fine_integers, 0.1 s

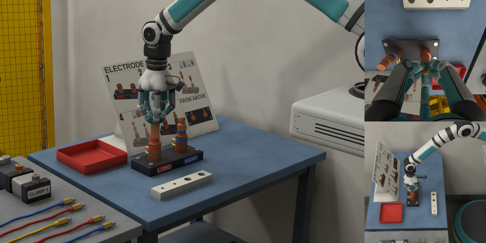R 692 102 160, 0 1 -100, 84 54 0, 13, tips 0 -14 146, 15 -4 147, 10 11 146, -9 11 146, -13 -4 146. Camera -515 1296 714, 64 -70 -31, -73 -69 3
69241,10236,16025,-15079,-27504,-53,1264,0,-1391,14600,1467,-353,14693,986,1137,14643,-864,1101,14620,-1263,-393,14577

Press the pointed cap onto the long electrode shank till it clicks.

69314,10210,16209,-15112,-27552,-44,0,0,-1492,14600,1368,-352,14694,986,1037,14643,-863,1001,14620,-1162,-394,14577
